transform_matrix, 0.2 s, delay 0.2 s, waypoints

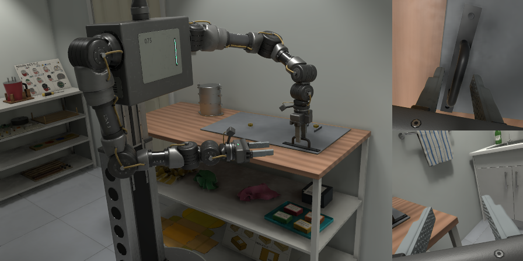R 476 137 932, 80 61 0, 61 -80 0, 64. L 458 497 851, 1 0 -100, 15 99 0, 36. Base. Camera 1043 -1014 1438, -58 75 -32, 80 59 -7
right matrix: 0.000 0.606 0.796 0.476 -0.003 -0.796 0.606 0.137 1.000 -0.003 0.002 0.932; gripper: 0.064
left matrix: -0.988 0.155 0.005 0.458 0.155 0.988 0.001 0.497 -0.005 0.002 -1.000 0.851; gripper: 0.036
base: 0.000 0.000 0.000

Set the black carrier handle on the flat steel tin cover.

right matrix: 0.010 0.610 0.792 0.476 -0.010 -0.792 0.610 0.137 1.000 -0.014 -0.002 0.932
left matrix: -0.989 0.150 -0.004 0.457 0.150 0.989 -0.003 0.496 0.003 -0.003 -1.000 0.851; gripper: 0.003
base: -0.001 0.000 0.001
